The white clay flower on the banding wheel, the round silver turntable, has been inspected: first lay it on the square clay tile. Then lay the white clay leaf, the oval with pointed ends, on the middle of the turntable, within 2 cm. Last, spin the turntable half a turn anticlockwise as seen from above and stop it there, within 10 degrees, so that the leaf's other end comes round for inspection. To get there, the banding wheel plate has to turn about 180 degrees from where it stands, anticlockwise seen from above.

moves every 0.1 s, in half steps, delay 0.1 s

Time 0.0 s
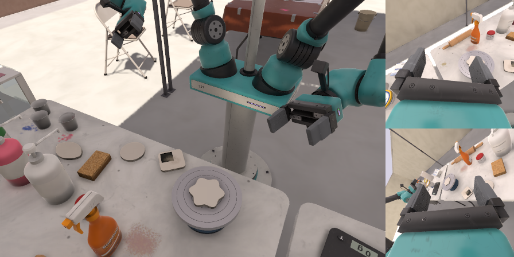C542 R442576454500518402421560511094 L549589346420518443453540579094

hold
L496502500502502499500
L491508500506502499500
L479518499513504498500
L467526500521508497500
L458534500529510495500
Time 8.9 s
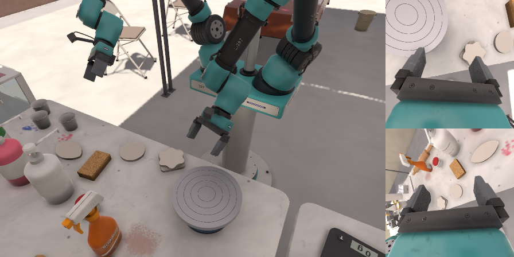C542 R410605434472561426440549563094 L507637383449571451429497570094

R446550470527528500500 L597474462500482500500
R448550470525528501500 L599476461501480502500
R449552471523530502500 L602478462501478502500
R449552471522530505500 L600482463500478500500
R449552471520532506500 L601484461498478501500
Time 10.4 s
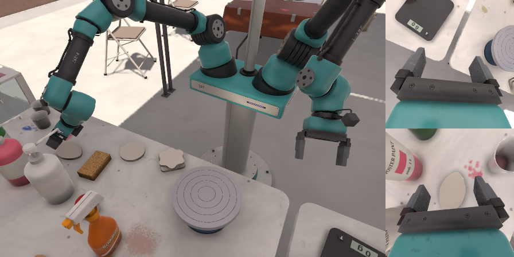C542 R371654412431572510516501599094 L582625355483569430402496520094

R491524495504508503500
hold
hold
hold
R503512501
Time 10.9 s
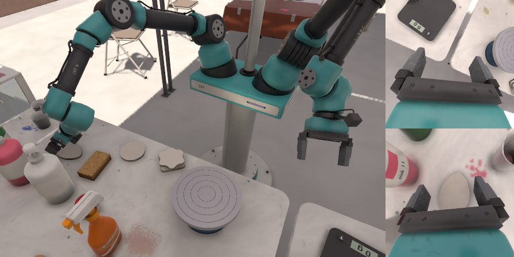C542 R370657411431571514519500598094 L583625355483569429402497520094

R505524502
R505532502500502500500
R504534503
R503530501
R500522500
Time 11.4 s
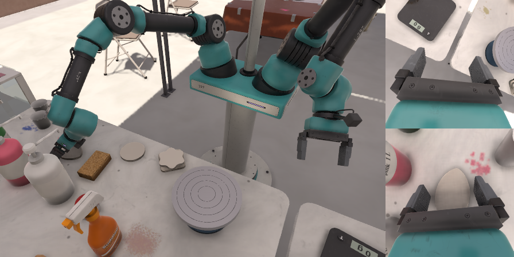C542 R371665412431571514520500598094 L583625355483569429402497520094

R500510500
hold
hold
R500500500500500500476
hold
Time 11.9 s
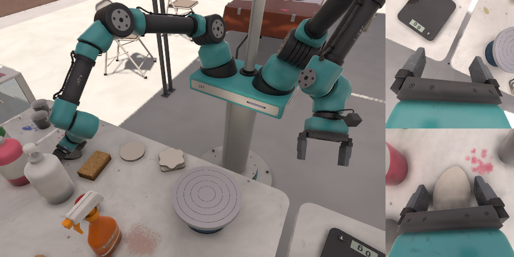C542 R371667412431571514520500598091 L583625355483569429402497520094

hold
hold
hold
R502492499
R501484497
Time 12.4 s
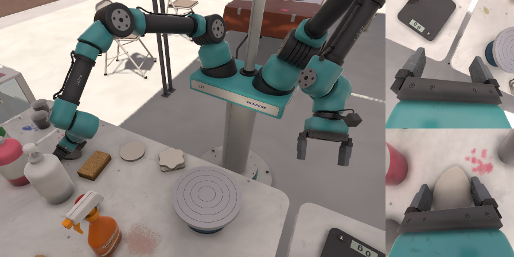C542 R372666412431571514520500598081 L583625355483569429402497520094

R503472496
R505464497
R507468497
R507482497
R505492497
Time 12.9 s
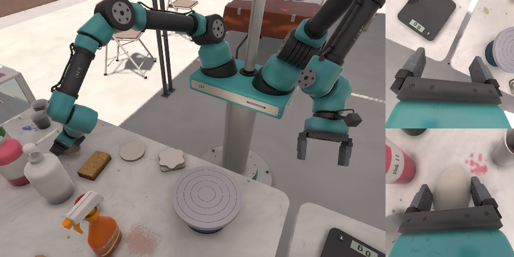C542 R373659411431571514520500598081 L583625355483569429402497520094

hold
hold
R511492499500496500500
R526484499502492499500
R548474490503486496500
